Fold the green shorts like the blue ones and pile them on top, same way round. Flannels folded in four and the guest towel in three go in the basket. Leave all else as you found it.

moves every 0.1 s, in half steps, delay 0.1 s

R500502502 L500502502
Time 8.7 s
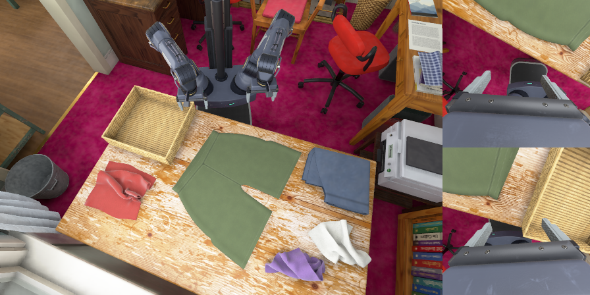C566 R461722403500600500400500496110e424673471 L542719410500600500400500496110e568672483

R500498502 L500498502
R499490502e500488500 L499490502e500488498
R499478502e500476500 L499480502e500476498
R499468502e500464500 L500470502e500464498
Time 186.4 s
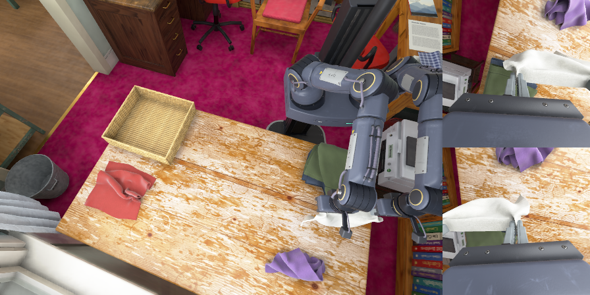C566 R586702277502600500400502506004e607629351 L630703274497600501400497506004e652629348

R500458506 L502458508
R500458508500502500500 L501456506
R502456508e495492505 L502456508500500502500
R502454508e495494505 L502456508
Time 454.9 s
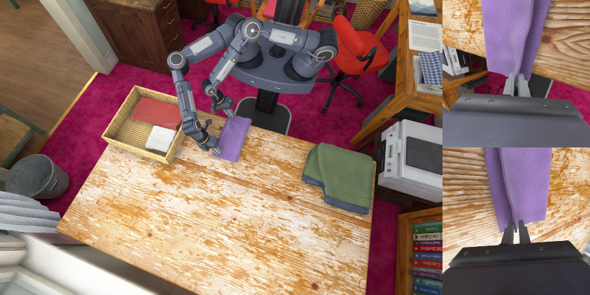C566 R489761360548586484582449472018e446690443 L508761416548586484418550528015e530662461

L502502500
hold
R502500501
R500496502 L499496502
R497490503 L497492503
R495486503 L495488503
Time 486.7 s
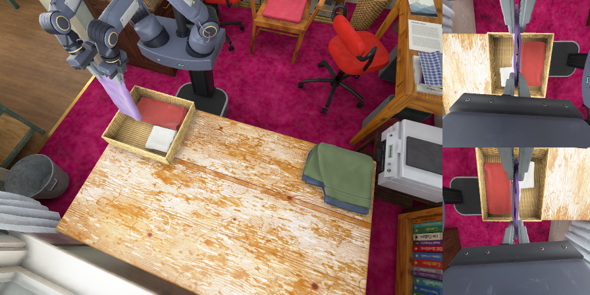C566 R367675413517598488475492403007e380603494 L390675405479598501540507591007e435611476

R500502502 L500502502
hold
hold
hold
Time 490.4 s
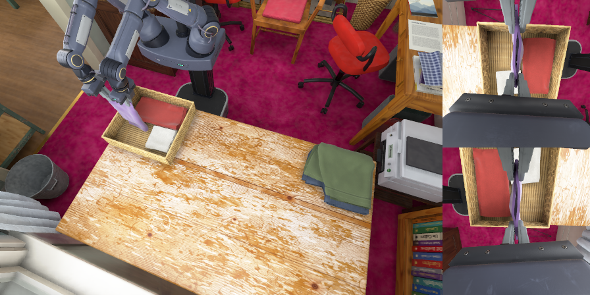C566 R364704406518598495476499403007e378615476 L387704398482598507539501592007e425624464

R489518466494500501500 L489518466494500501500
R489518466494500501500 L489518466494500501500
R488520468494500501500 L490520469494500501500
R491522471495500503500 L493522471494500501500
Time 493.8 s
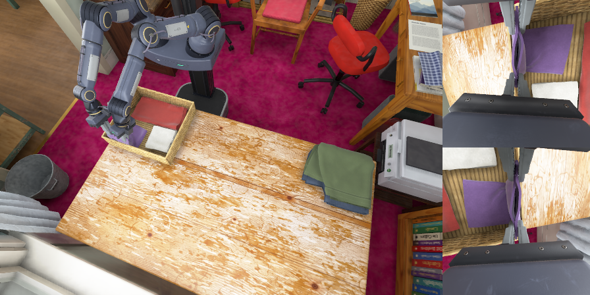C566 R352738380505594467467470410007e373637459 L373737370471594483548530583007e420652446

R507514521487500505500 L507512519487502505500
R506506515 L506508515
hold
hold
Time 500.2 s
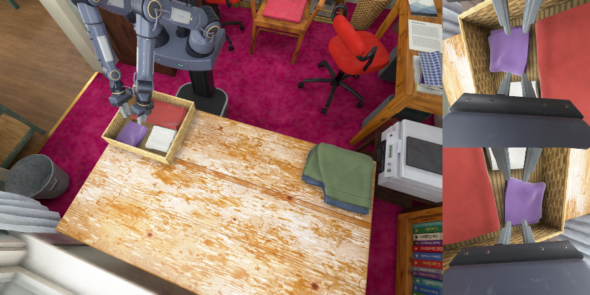C566 R365743409500590457467459415022e367623471 L387743399465590474547541578022e429628454

R506454509515496494500 L509454510515494492500
R506450509516496492500e550474518 L507450513516494492500e487486538
R504448509516494492500e542478518 L507450513516494492500
R506446507517494494500 L509448510516494492500
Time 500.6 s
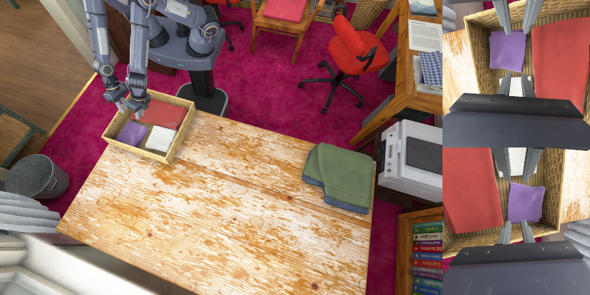C566 R367733411507594467468471410022e377616475 L388732401471594483546529584022e423625465

R504458507514496497500 L508458508513496495500
R501480504 L505480505
R500496502
hold
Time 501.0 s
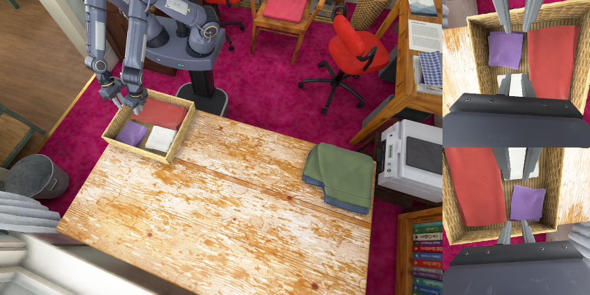C566 R367725411510596474470478407022e382614478 L389725402474596489545521587022e424623469

hold
R502502501
L501502504
L499502502
R502502501
L500502502
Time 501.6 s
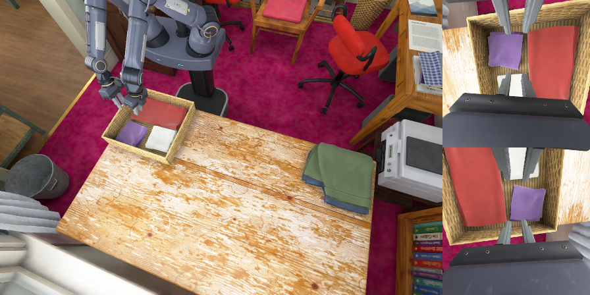C566 R367725411510596474470478407022e382614478 L389725402474596489545522587022e424623469

hold
hold
R503488520502500501508 L517486516500496494508
R504472540506502507515 L531472533499490490515
R505464552508504508500 L537464542499488488500
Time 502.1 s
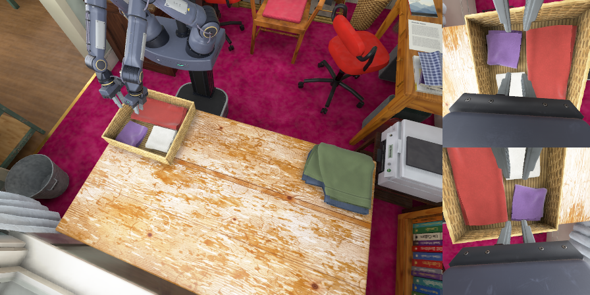C566 R367724414509597476470479407022e383613479 L391724404477597489544520588022e423622470

R505466554508504508520 L541466541499488488522
R505472552508502508500 L541470539499490488500
R507472552508502508507 L543472541501490487508
R507476554508502508500e537480540 L544476543501488487500
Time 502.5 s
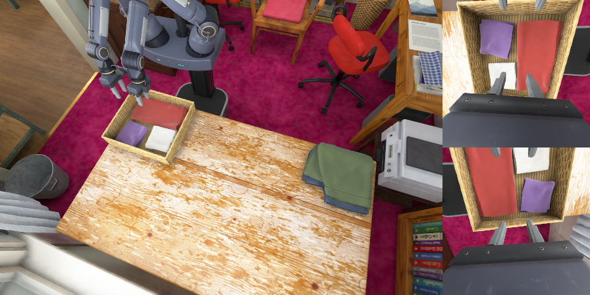C566 R368716425502598481469482407051e389607488 L399716413486598487538517591051e424617483

R508478556508502508509 L544478545501488489509
R508482556508502506500 L545480546500492492500
R508484558507502504510 L547484546502494491509
R510486557505502503500 L547486546
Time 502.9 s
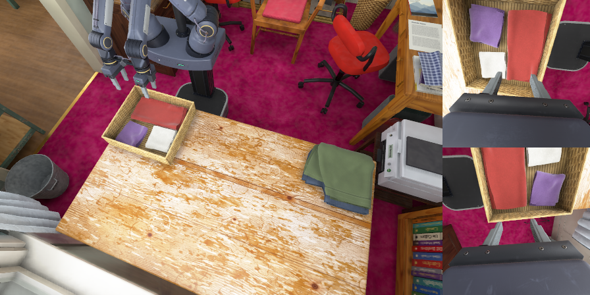C566 R370712436497599486468486406067e395602497 L409711422494599487532514594068e426613494

R510486557504500501510 L547488548503500497510
R511488559504500499500 L548488550504500499500e543470532
R513488561504500499510 L550488549504500499510
R514490563504500499500e501486560 L552488551504500499500
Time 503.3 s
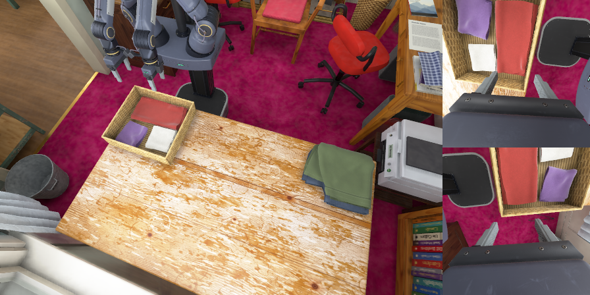C566 R372708451497599489468489406091e394597511 L420708434496599489532511594090e435606503

R513490561504500499510e500488558 L552490551503500497510e536484545
R514492563504500499500e495488561 L554494552503500497500e535488547
R514494564504500499510e489490565 L555494554504500499510e544484543
R514498564504500499500e489494565 L554496552504500499500e558480535
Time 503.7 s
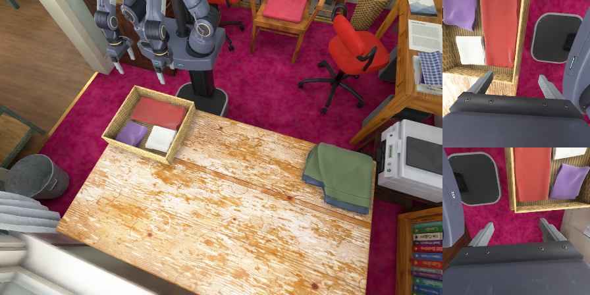C566 R374706462498600491468491406108e394595520 L430706443497600491532509594107e441604510

R515500560504500499500 L552500549e555484531
R510502541 L535502532e534492522
L514502513501500498500e511498512
hold
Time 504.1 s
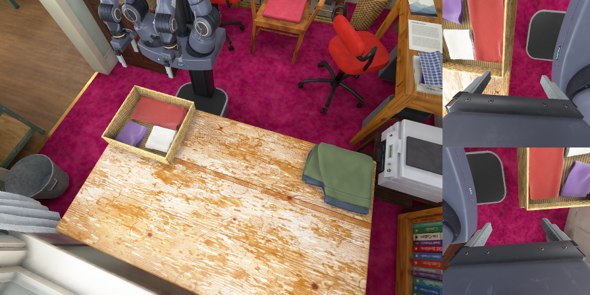C566 R376705472498600493468493406110e392594531 L438705452497600493532508595110e452600517

hold
hold
hold
hold
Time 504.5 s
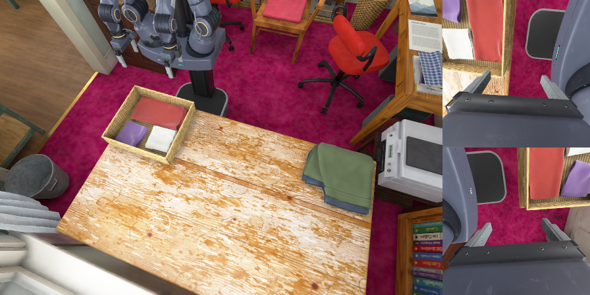C566 R376706472498600493468493406110e392595531 L438705451499600493532507595110e451601517

hold
hold
hold
hold
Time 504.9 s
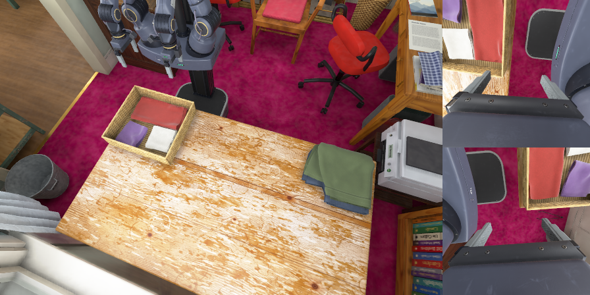C566 R376706472498600493468493406110e392595531 L438705451499600493532507595110e451601517

hold
hold
hold
hold
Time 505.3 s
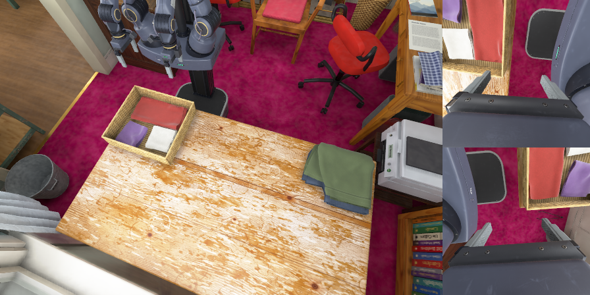C566 R376706472498600493468493406110e392595531 L438705451499600493532507595110e451601517

done
